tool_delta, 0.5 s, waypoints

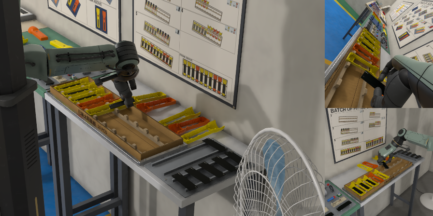R -96 806 1590, 23 96 13, -32 -4 95, 10, tips 22 35 129, 23 75 131, 8 53 80, -13 50 71. Base. Camera 870, 1 46 89, 100 -2 0

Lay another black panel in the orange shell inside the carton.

R561604491489493467490t500503499i500496498m500500501r500499501 B500500500
